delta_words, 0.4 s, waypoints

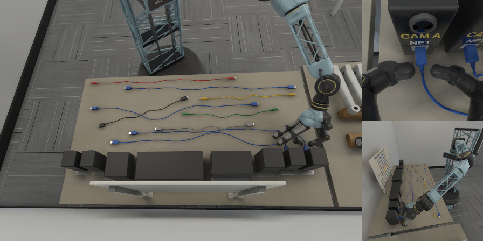R 489 932 247, -10 74 -67, -99 -4 11, 21, tips 0 -23 158, 30 125 157, 0 21 160, -30 124 157. Base. Camera 976, -7 92 38, 100 7 0

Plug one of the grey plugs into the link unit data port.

R right 37 up 38 away 77 ccw 1 close 2t500501500i500500500m500500500r500501499 B500500500
